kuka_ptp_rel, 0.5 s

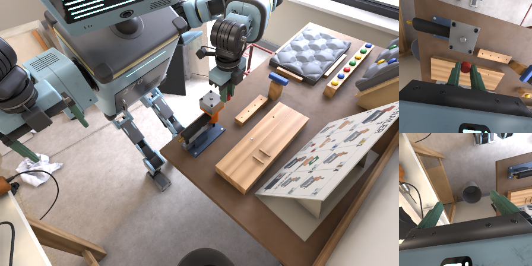R joints 38 132 24 112 -39 97 -147, 340 -344 363, 0 0 -100, 0 100 0, 110. L joints 143 30 -91 107 111 -94 78, 447 99 214, 0 0 -100, 0 100 0, 23. Torso joints 346. Base. Camera 787 -312 768, -45 37 -82, 71 69 -8

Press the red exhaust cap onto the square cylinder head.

L: PTP_REL {A1 1.59, A2 -0.83, A3 1.13, A4 8.00, A5 2.52, A6 2.23, A7 8.64}
L: GRIP(13.7)
